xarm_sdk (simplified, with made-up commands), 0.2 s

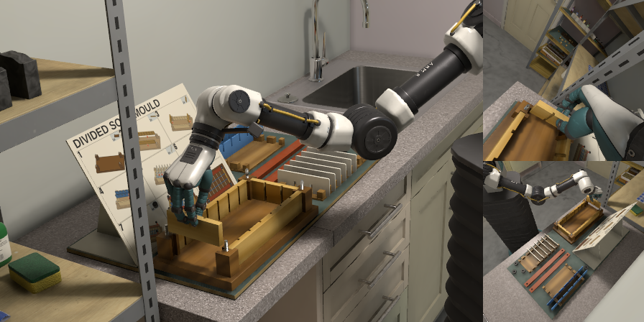R 667 -195 140, 6 2 -100, 81 58 6, 8, tips 14 34 124, 24 57 126, 6 58 125, -10 43 56, -22 42 51. Base. Camera 1006 1095 815, -30 -87 -39, -94 35 -6
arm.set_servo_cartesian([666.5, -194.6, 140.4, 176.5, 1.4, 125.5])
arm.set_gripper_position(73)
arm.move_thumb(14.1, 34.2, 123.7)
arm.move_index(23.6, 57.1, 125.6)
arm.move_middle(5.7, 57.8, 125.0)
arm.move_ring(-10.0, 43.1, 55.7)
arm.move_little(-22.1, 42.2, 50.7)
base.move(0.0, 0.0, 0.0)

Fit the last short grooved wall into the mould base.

arm.set_servo_cartesian([665.3, -193.3, 136.5, 176.2, 3.3, 125.4])
arm.set_gripper_position(0)
arm.move_thumb(16.1, 51.1, 117.6)
arm.move_index(21.8, 48.1, 122.4)
arm.move_middle(5.8, 49.8, 121.1)
arm.move_ring(-10.4, 42.4, 55.8)
arm.move_little(-21.7, 42.2, 50.8)
base.move(0.0, 0.2, 0.0)
